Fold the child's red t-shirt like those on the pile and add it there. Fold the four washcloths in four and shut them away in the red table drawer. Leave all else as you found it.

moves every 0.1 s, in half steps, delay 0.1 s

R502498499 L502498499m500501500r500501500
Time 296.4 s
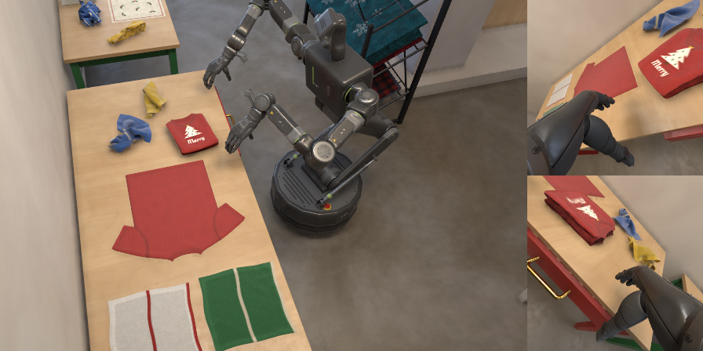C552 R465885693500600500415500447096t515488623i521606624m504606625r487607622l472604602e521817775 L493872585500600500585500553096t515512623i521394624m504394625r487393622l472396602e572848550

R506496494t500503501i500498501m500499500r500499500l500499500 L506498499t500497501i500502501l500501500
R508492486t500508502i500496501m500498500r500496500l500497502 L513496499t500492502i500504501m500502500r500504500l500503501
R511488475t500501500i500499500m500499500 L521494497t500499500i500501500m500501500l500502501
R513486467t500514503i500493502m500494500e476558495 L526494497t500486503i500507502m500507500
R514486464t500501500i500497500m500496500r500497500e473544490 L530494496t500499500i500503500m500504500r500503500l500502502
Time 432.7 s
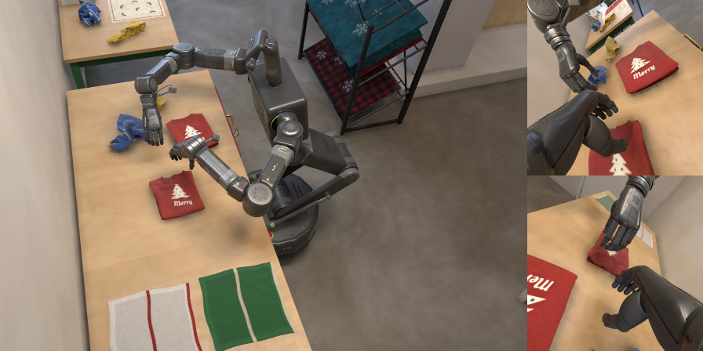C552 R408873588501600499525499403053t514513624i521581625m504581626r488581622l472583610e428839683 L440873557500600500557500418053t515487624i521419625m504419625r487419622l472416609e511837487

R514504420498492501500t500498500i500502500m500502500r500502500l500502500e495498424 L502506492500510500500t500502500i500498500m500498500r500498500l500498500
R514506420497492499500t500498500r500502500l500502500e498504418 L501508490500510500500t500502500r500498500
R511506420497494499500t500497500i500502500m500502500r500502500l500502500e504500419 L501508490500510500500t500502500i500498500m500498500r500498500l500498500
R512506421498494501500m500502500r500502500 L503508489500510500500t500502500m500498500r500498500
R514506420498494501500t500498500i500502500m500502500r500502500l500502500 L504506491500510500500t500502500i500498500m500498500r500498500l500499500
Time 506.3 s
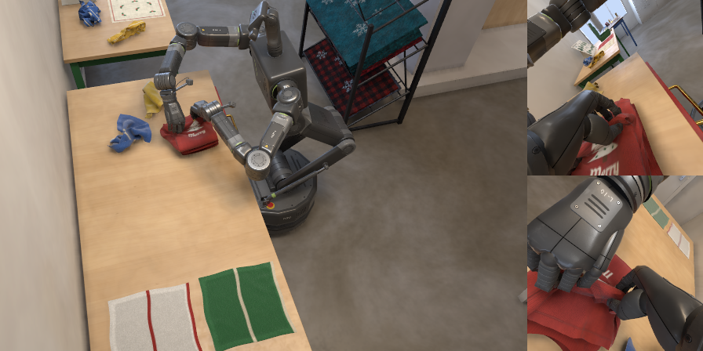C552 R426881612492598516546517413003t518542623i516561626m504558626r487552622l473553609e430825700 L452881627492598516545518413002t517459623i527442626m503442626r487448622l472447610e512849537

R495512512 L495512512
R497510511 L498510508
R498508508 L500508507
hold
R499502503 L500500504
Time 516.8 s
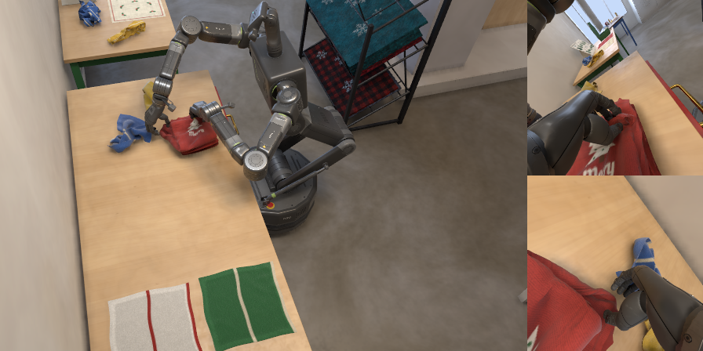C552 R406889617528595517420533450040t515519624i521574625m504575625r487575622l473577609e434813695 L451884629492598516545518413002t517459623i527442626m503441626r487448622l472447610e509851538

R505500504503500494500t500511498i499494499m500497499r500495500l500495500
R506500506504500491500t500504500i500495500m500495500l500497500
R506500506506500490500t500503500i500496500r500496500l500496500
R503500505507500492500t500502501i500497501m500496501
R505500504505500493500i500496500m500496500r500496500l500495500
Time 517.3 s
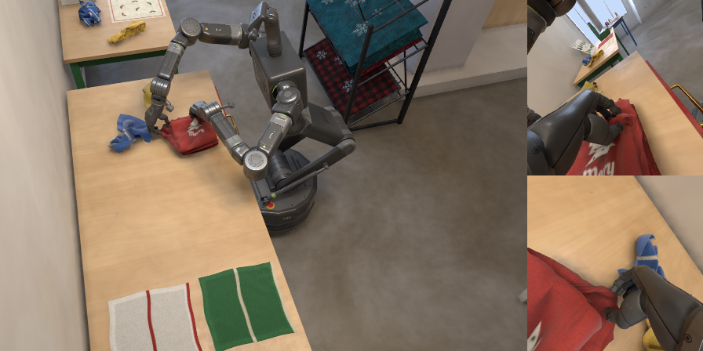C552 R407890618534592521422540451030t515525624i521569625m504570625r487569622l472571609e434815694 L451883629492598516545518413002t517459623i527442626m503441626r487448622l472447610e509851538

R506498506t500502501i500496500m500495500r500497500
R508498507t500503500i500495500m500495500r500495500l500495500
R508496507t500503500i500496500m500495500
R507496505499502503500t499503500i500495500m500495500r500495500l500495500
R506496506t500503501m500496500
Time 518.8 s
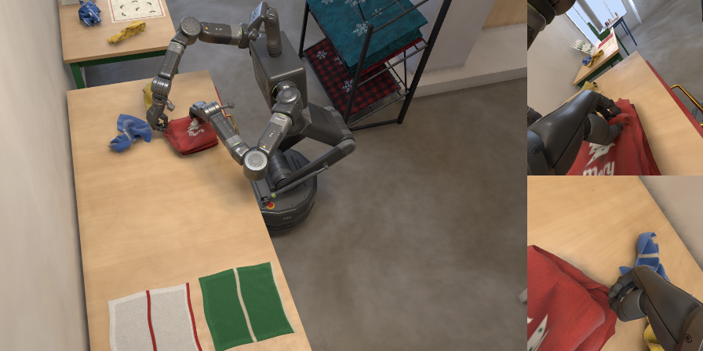C552 R409889619534591521422540452000t515543621i521554624m504553623r487552622l472554609e434814695 L451884629492598516545518413002t517459623i527442626m503441626r487448622l472447610e509851538

Ri498481492m501492497r500498500
Rt506528484i500480491l500498500
Rt505528484r500498500
Rt505529484i498480491m500491496l500498500
hold
Rr500499500
Rt506530483i499479490m501490496r500499500l500499500
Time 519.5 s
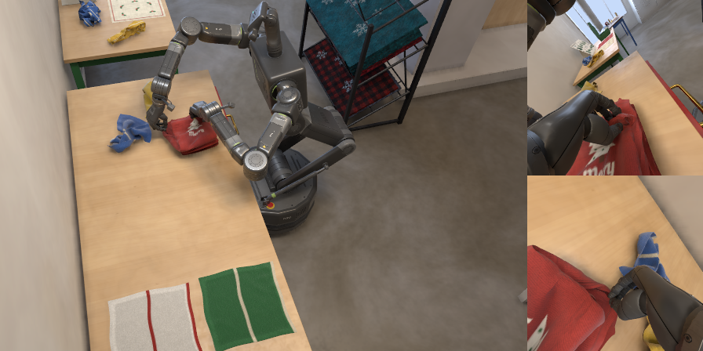C552 R409889619534591521422540452000t514544622i521553625m504552625r487548622l472550610e434814695 L451883629492598516545518413002t517459623i527442626m503441626r487448622l472447610e509851538

Ri499478490
Rm501490495r500499500
hold
Rt505531482
R502496503
R502492503498500504500
R505488504494500510500
R506482506492502514500e506468515
R506480506490500515500e505470520
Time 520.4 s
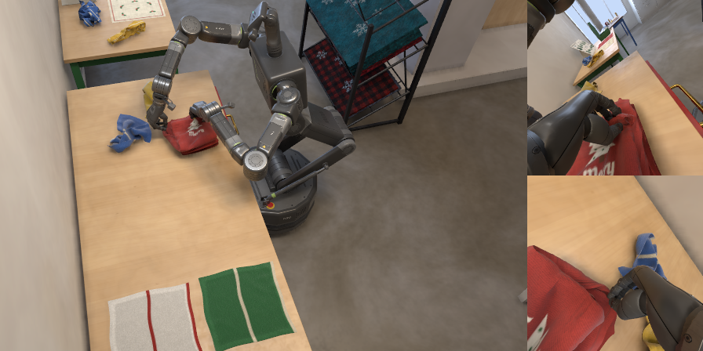C552 R409888619532593520421538451000t515544622i522552626m505552625r487547622l472550610e434813696 L451884629492598516545518413002t517459623i527442626m503441626r487448622l472447610e509851538

R507478508488500516500e501478525
R510486508489500518500e498486529
R508482507489500518500e501486525
R512486509489500518500e499492526
R515484510488500516500m500490495e494498529
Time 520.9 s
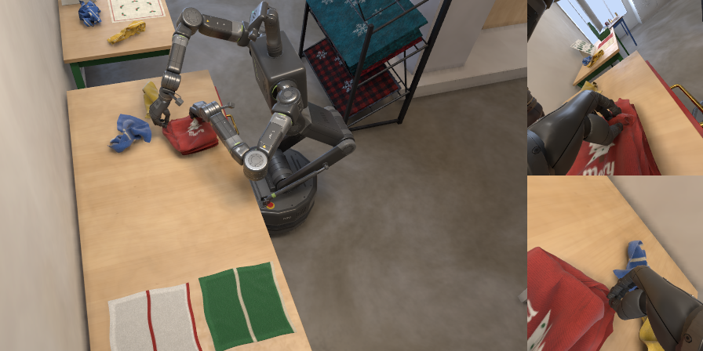C552 R410884620517598511417520449000t515544622i522552625m505552625r487547622l472550610e434806703 L451883629492598516545518413002t517459623i527442626m503441626r487448622l472447610e510851538

R516488512488500516500e492502530
R516488512488500519500e498496524
R516490512489500518500
R516494512491500512500
R510496508495500507500
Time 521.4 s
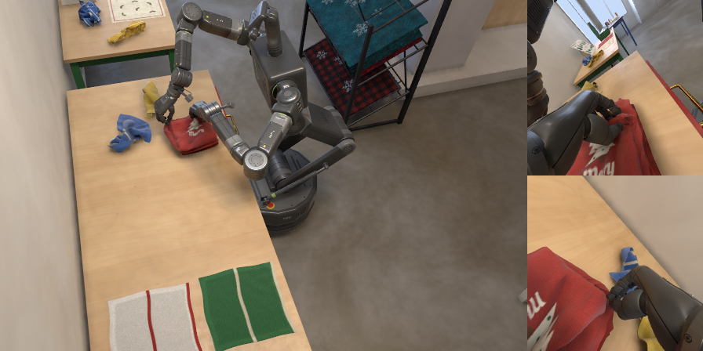C552 R413882622503600502415503448000t515544622i522552625m506552625r487547622l472550610e434805710 L451883629492598516545518413002t517459623i527442626m503441626r487448622l472447610e510851538

R505498504498500504500
hold
hold
R504498507498500504500
R508498509495500507500
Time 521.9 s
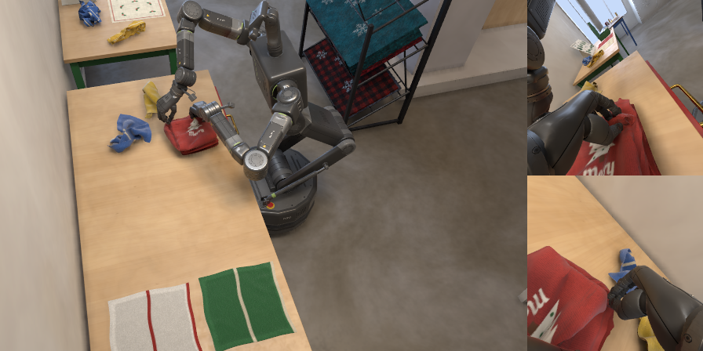C552 R414881622500600500415500448000t515544622i522552625m506552625r487547622l472550610e434805710 L451884629492598516545518413002t517459623i527442626m503441626r487448622l472447610e510851538

R513498514494500513500
R516498516491500517500
R519500517489500518500m499490495
R519500517488500519500
R518502515489500518500
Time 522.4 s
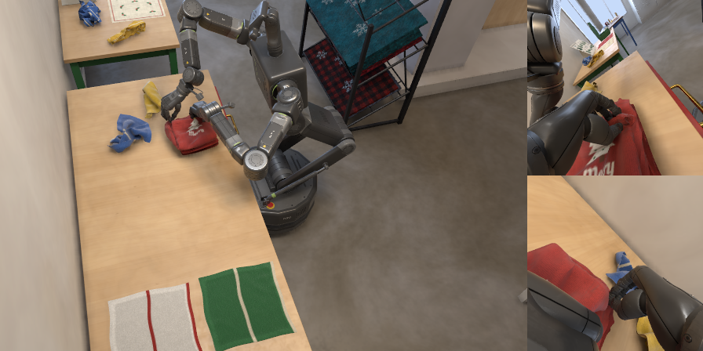C552 R417882625487599492416484448000t514544622i522552625m504551625r487547622l472550610e434805714 L451883629492598516545518413002t517459623i527442626m503441626r487448622l472447610e510851538

R517502513489500518500t506532482i497479490e497506506
R517504513488500516500e496510505
R517506513488500516500e495510503
R518508515490500515500e494520501
R519508512491500517500m501489495e494518497
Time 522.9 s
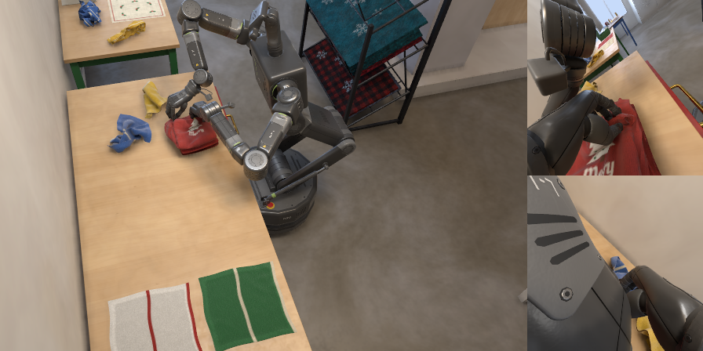C552 R420883628474595484419470450000t514544622i522551626m503552625r487547622l472550610e433807715 L451884629492598516545518413002t517459623i527442626m503441626r487448622l472447610e510851538

R519510512490500515500
R518508511492500514500
R515510510494500510500t506532482i496479490
R510506506495500507500
hold
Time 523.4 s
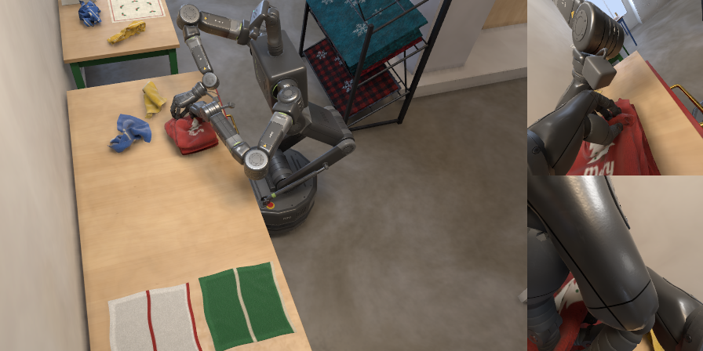C552 R424885630463590478423457453000t514545622i522551626m501551625r487547622l472550610e431812714 L451884629492598516545518413002t517459623i527442626m503441626r487448622l472447610e510851538

Ri496479489
Ri496478489m504489494
hold
Rt506532481
hold
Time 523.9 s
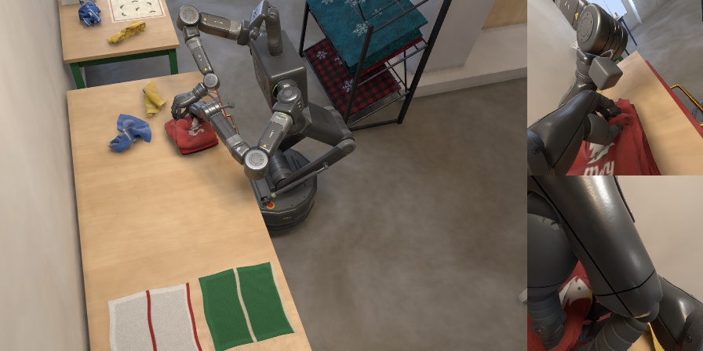C552 R424885630463590477423456453000t514545623i522550626m508553626r487547622l472550610e431813714 L451883629492598516545518413002t517459623i527442626m503441626r487448622l472447610e510851538

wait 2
R504498502502500496500t505530483i497480490
R504496502505500493500t503518492i498489495m497492496r500503500l500503500
R504494502506500487500t501498500i500504499m496502498r500511501l500509500
R502492503509500483500t501494502i499507501m497501499r500508500l500507500
R502490503512498481500t502486502i499510499m499507499r500511500l500508500
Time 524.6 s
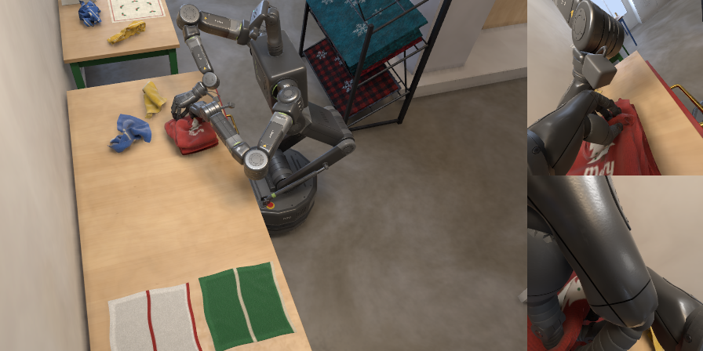C552 R424885630469593480421463451000t513544623i523554626m504555626r487554622l472555610e432810715 L451883629492598516545518413002t517459623i527442626m503441626r487448622l472447610e510851538

R500486504512496481500t502490502i498504499m500503499r500502499l500503500e512466512 Le499500498
R497476506515488482500t501491500i499506499m500507500r500506500l500506500
R493466508515482482500t500498500i500501500m500502500r500502500
R491458512513478483500t500494500i500506501m500507501r500508500l501507500
R490458515512476481500t500498500i500502500m500503500r500503500l500504500
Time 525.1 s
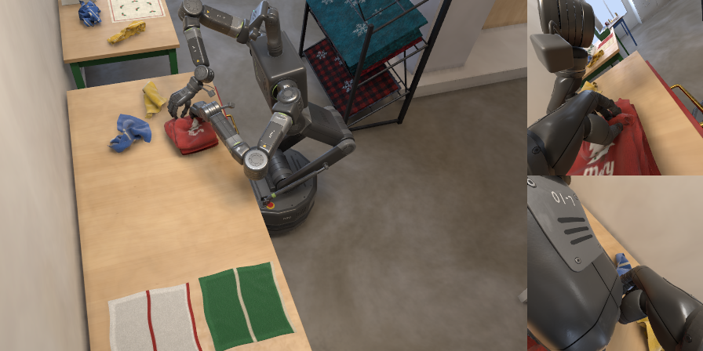C552 R424881631483598489420480443015t515532624i521562625m504561625r487561622l472562610e435803719 L451883629492598516545518413002t517459623i527442626m503441626r487448622l472447610e510851538

R491464517510474485500t500495500i500505500m500505500r500506500l500506500
R490470515508470490500t500499500i500501500m500501500r500501500l500502500
R488476516507468496500t500496500i500504500m500503500r500504500l500504500
R484478516505466497500t500498500i500502500r500502500e513488530
R482480517503466498500t500497500i500503500m500503500r500503500l500503500e511492526
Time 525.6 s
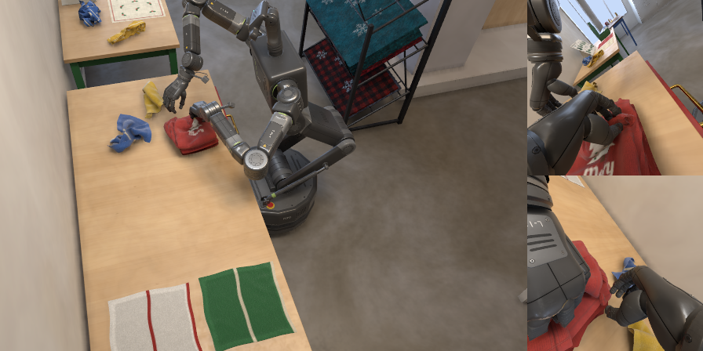C552 R422874635495600495435494425024t515527624i521566625m504566625r487567622l472569610e439796729 L451884629492598516545518413002t517459623i527442626m503441626r487448622l472447610e510851538

R480480517503466498500
R477480516503466498500t500498500i500502500m500502500r500502500l500502500
R477484516503466498500t500498500i500502500m500502500l500502500
R475488517503466498500t500498500i500502500m500502500r500502500
R473490518503466498500t500498500i500502500m500502500l500502500
